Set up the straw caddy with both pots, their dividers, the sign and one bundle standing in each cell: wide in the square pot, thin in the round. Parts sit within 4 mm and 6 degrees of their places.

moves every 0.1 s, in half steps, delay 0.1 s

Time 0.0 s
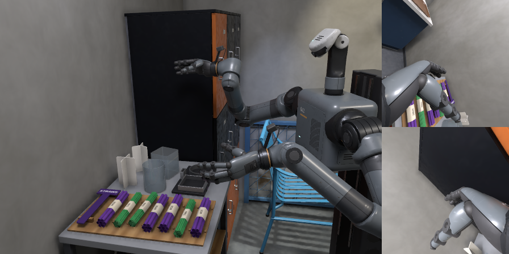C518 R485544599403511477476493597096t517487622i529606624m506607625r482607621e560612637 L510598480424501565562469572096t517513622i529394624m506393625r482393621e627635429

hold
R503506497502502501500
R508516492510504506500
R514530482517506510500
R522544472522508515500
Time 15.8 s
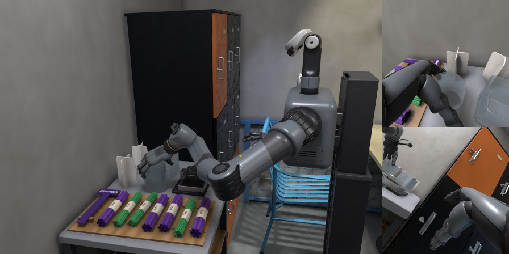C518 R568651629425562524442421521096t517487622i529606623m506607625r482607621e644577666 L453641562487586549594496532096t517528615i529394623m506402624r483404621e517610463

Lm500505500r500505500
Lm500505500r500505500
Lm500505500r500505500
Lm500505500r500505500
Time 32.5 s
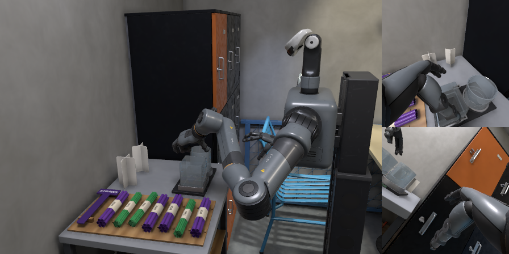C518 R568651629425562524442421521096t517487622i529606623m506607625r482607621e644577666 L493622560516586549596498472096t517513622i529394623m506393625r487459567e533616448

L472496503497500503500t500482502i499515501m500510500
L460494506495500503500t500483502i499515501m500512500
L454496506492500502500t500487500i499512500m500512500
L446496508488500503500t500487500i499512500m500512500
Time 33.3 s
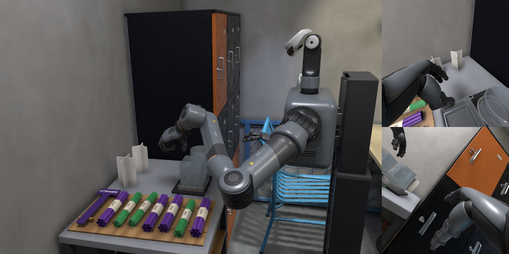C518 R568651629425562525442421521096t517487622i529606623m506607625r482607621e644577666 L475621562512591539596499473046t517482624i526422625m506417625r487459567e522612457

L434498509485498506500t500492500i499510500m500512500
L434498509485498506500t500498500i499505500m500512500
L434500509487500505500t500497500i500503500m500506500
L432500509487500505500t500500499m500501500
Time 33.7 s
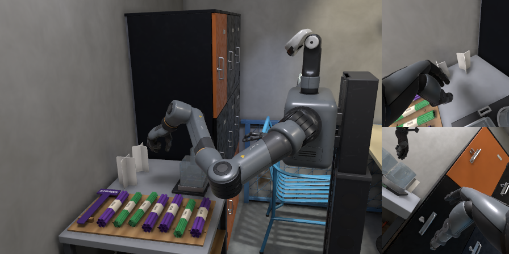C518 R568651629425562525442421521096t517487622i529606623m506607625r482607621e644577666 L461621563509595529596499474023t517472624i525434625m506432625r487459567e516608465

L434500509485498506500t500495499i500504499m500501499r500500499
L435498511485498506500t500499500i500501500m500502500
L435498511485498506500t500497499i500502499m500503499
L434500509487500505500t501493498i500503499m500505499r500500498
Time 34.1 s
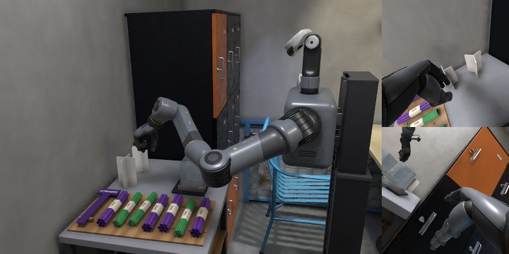C518 R568651629425562525442421521096t517487622i529606623m506607625r482607621e644577666 L446621565506598518597499474017t517470623i525437624m506435624r487459566e510604475

L434500509487500507500t500501500i500499500m500501500r500500501
L436502508487498507500m500499501
L438504508487498505500e485472547
L446508508489500505500
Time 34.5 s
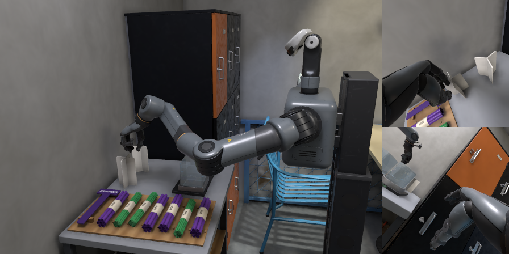C518 R568651629425562525442421521096t517487622i529606623m506607625r482607621e644577666 L432621567502600508597500475015t517469623i525437624m506437624r487459567e506599485

L454510506491500504500
L466516505495500503500
L474518503497500503500
L486512502
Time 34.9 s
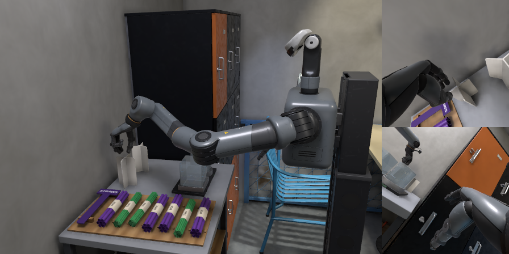C518 R568651629425562525442421521096t517487622i529606623m506607625r482607621e644577666 L422623568500600501597501475018t517471623i525436624m506436625r487459567e504595494

hold
hold
hold
hold
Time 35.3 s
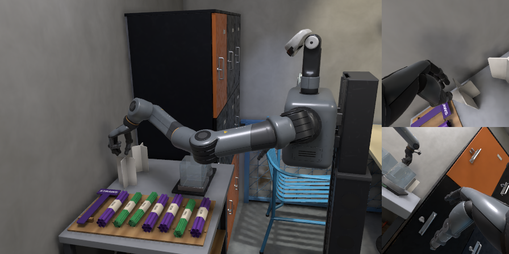C518 R568651629425562524442421521096t517487622i529606623m506607625r482607621e644577666 L420625568499600501597501475018t517471623i525436624m506436625r487459567e504595495

L502522499500498500500
L504544499
L502550499499500498500
L499540498
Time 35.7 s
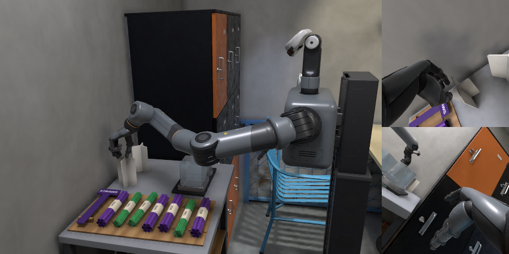C518 R568651629425562524442421521096t517487622i529606623m506607625r482607621e644577666 L420629568499600500597501475018t517471623i525436624m506436625r487459567e505598495

L499524498
hold
hold
Lt500498500i500502500m500503499
L500502500t500496500i500504500m500506499
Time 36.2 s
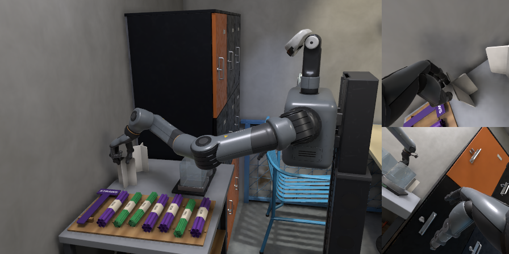C518 R568651629425562524442421521096t517487622i529606623m506607625r482607621e644577666 L420635568500600500597500475018t517471623i525436624m506436625r487459567e505600495

Lm500505500
Lt500496500i500504500m500504500
Lt500497500i500504500m500504500
Lt500497500i500504500m500505500
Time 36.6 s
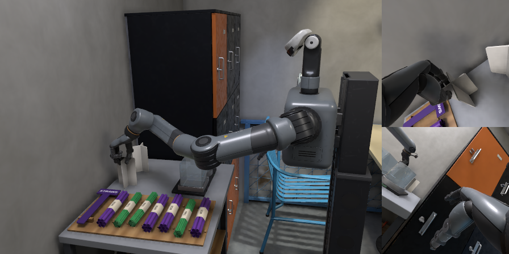C518 R568651629425562524442421521096t517487622i529606623m506607625r482607621e644577666 L420635568500600500597500475010t517467623i525440624m506441625r487459567e505600495

Lt500497500i500505500m500505500
Lt500497500i500505500m500505500
Lt500496500i500505500
L502494499t500498499i500501499m500501499r500500499
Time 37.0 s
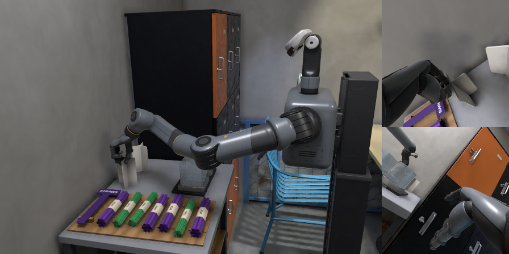C518 R568651629425562524442421521096t517487622i529606623m506607625r482607621e644577666 L420635568500600500597500475001t517464623i524445625m506447625r487459567e505600495

L502474499500502500500t501493497i500502498m500502498r500500497
L506450498501506502500t501488496i500504498m500505497
L524436498501516502500t501488496i500505498r500500497
L544436495502526501500r500500497e500482452
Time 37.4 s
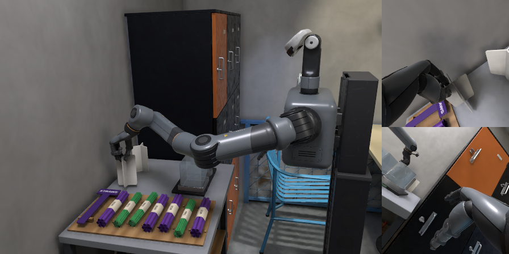C518 R568651629425562524442421521096t517487622i529606623m506607625r482607621e644577666 L421630568499600500596501473000t517462623i524446624m506448624r487459565e505598494

L556444492502534499500i499507498m500505498r500500497
L560452491502536499500r500500497
L564458492502538499500r500500497
L566462491502538501500
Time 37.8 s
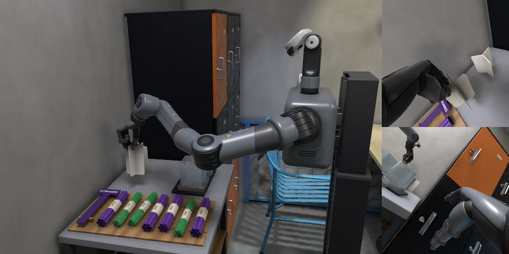C518 R568651629425562524442421521096t517487622i529606623m506607625r482607621e644577666 L432618567498600502588503452000t517462623i524446625m506448624r487459561e505596484

L568462491502538501500r500499497
L570464490502538499500
L568466491502536499500
L568466492502538499500r500499499
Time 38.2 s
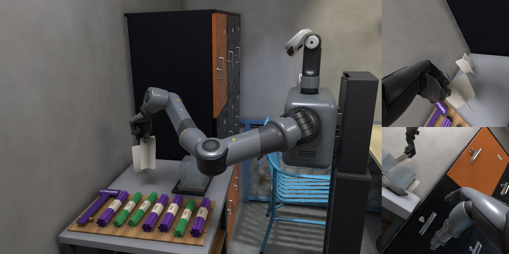C518 R568651629425562524442421521096t517487622i529606623m506607625r482607621e644577666 L446610565497600504572505430000t517462623i524446625m506448624r487458558e508595473

L570468492502538499500
L570468490500538500500
L572470490500538500500e511490472
L572470491502538499500e511488472
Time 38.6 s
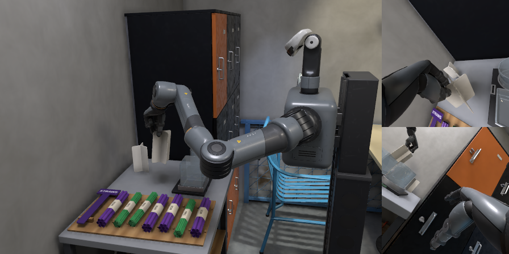C518 R568651629425562524442421521096t517487622i529606623m506607625r482607621e644577666 L460603563497600505550506414000t517462623i524446625m506448624r486458557e511594466

L570472492502536499500e510494477
L572476491502536499500
L574482491502538499500
L572490490502536499500
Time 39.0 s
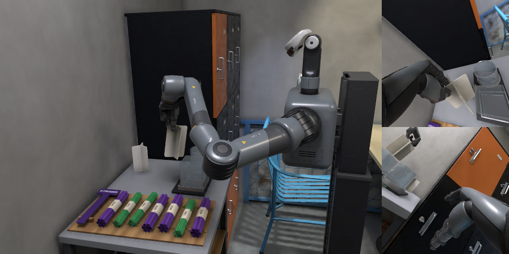C518 R568651629425562524442421521096t517487622i529606623m506607625r482607621e644577666 L476597561497600507525508403000t517462623i524446625m506448624r486458557e513593461

L556514492502526499500
L536534495502516499500
L516528498499508498500
hold
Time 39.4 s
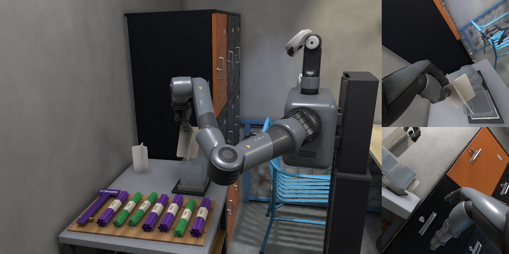C518 R568651629425562524442421521096t517487622i529606623m506607625r482607621e644577666 L488599559498600509505509401000t517462623i524446625m506448624r486458557e516595457

L501502502
hold
hold
hold
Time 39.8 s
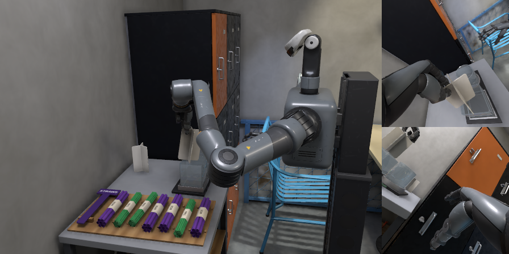C518 R568651629425562524442421521096t517487622i529606623m506607625r482607621e644577666 L488601560499600508504508400000t517462623i524446625m506448624r486458557e516596457

L498496499503504495500
L498494501503508489500
L498496501504510484500
L498500501504512482500
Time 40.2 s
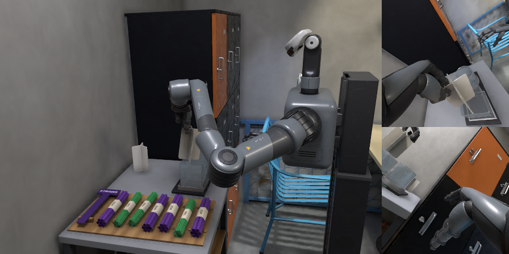C518 R568651629425562524442421521096t517487622i529606623m506607625r482607621e644577666 L488600559503600509502509400000t517462623i524446625m506448624r486458557e516596458

L498502501504512482500
L498502501504510484500
hold
hold
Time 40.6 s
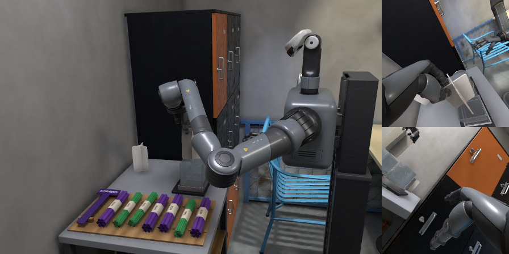C518 R568651629425562524442421521096t517487622i529606623m506607625r482607621e644577666 L488601560516598512495513401000t517462623i524446625m506448624r486458557e514599461

L500500500500500500500
hold
hold
L500498500
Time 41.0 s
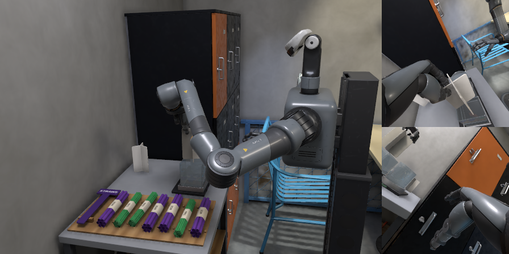C518 R568651629425562524442421521096t517487622i529606623m506607625r482607621e644577666 L488601560517598512494513401000t517462623i524446625m506448624r486458557e514599462

hold
hold
L500502500499500498500
L500506500
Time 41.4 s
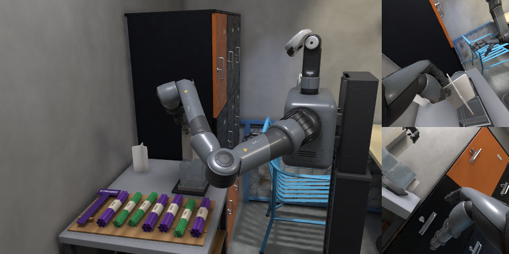C518 R568651629425562524442421521096t517487622i529606623m506607625r482607621e644577666 L488601560517598512494513401000t517462623i524446625m506448624r486458557e514599462

L500514500
L500518500
L500520500500502500500
L501522502500506500500
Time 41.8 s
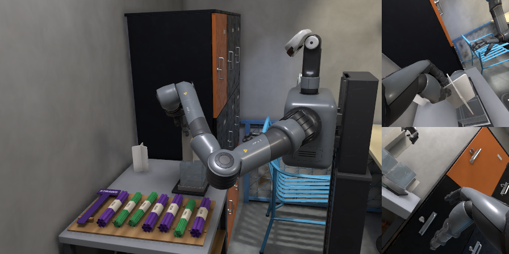C518 R568651629425562524442421521096t517487622i529606623m506607625r482607621e644577666 L488603560518598512494513401000t517462623i524446625m506448624r486458557e515600461

L501532504500514500500
L501542504498522501500
L502554506498530501500
L500564506500534500500
